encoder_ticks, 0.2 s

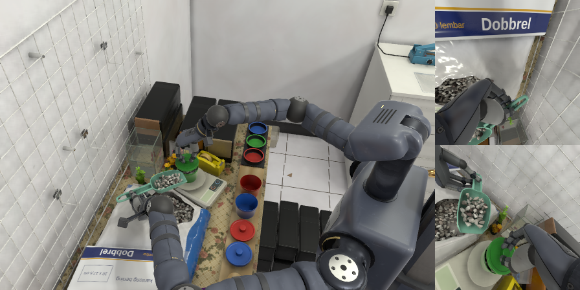R joints 85 26 -79 81 66 -66 32, 660 -59 140, 0 0 -100, 91 42 0, 13, tips 15 32 124, 24 59 125, 6 62 125, -10 43 56, -22 42 51. L joints 92 46 -102 92 -115 37 34, 714 178 141, 89 -44 -10, 7 -7 99, 0, tips 15 -38 124, 21 -53 125, 4 -51 126, -12 -49 121, -27 -47 109. Torso joints 512. Base. Camera 125 691 1044, 36 -65 -67, -86 -50 3
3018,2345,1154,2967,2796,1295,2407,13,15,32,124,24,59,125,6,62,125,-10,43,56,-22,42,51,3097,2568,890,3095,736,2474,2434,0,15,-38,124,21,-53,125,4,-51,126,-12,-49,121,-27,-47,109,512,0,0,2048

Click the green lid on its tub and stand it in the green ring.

3002,2348,1141,2972,2781,1315,2417,0,16,45,120,23,54,123,6,55,122,-11,43,56,-21,42,51,3098,2569,891,3095,741,2474,2433,0,15,-67,111,20,-40,120,4,-44,122,-11,-45,119,-27,-44,108,512,0,0,2048
